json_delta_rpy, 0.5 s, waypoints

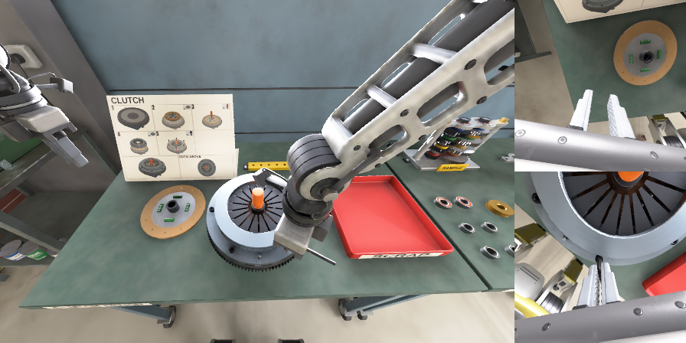R 268 -71 144, 1 -1 -100, 88 -48 1, 5. L 419 419 233, 0 0 -100, -34 -94 0, 24. Base. Head 0 45. Camera 121 0 491, 71 0 -71, 0 -100 0

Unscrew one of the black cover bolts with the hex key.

{"right": {"position": {"x": 2.0, "y": -0.6, "z": -2.0}, "rotation": {"roll": 0.4, "pitch": 0.6, "yaw": 17.2}, "grip": 0.00}, "left": {"position": {"x": 0.2, "y": -0.1, "z": -0.1}}, "base": {"forward": 0.0, "left": 0.1, "turn_left": 0.0}}
